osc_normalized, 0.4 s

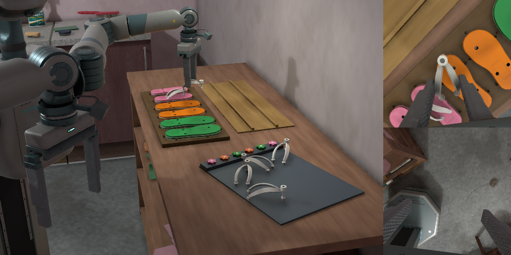R 473 -291 250, 0 0 -100, 0 -100 0, 128. L 98 814 114, 0 0 -100, 12 -99 0, 44. Base. Camera 1112 -925 753, -47 80 -38, 87 49 -3

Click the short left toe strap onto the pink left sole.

[0.000, 0.000, 0.000, 0.000, 0.000, 0.000, -1.00, -0.501, 0.293, -0.006, -0.008, -0.008, 0.374, 0.47, 0.000, 0.000, 0.000]
